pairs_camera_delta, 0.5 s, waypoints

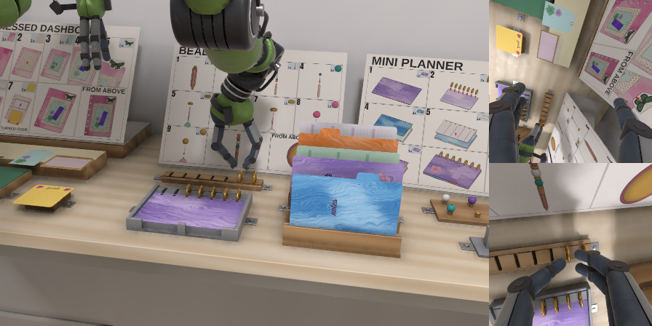R -9 -5 1075, 14 91 40, 98 -6 -21, 12, tips 0 -15 145, 12 14 147, -12 14 146. L -323 -232 1118, 6 94 33, -5 -32 94, 126, tips 0 75 145, 12 -74 147, -12 -74 147. Base. Camera 434, 3 -94 -35

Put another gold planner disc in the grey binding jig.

R: position x=+0 y=+19 z=+7 rotation rx=+0.4 ry=+0.0 rz=-0.1 grip=+1 thumb thumb_x=+0 thumb_y=+0 thumb_z=+0 index index_x=+0 index_y=+0 index_z=+0 middle middle_x=+0 middle_y=-1 middle_z=+0 | L: position x=+0 y=+0 z=+0 | base forward=+0 left=+0 turn_left=+0.0
